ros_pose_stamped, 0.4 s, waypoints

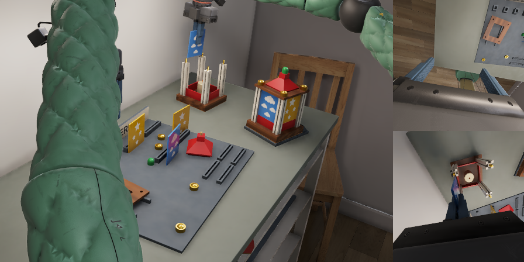R 988 -486 213, 1 8 -100, -99 11 0, 3. L 687 362 340, 0 0 -100, 0 -100 0, 110. Base. Camera 216 852 709, 42 -77 -48, -85 -52 8
right_pose: {position: {x: 0.9882, y: -0.4856, z: 0.2128}, orientation: {x: -0.667, y: 0.743, z: 0.028, w: 0.032}}
right_gripper: {position: 0.0028}
left_pose: {position: {x: 0.6868, y: 0.3617, z: 0.3401}, orientation: {x: -1.000, y: 0.000, z: 0.001, w: 0.001}}
left_gripper: {position: 0.1100}
base: {forward: 0.0000, left: 0.0000, turn_left: 0.000}

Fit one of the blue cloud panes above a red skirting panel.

right_pose: {position: {x: 0.9884, y: -0.4845, z: 0.2024}, orientation: {x: -0.667, y: 0.743, z: 0.028, w: 0.032}}
right_gripper: {position: 0.0004}
left_pose: {position: {x: 0.6865, y: 0.3616, z: 0.3403}, orientation: {x: -1.000, y: 0.000, z: 0.001, w: 0.001}}
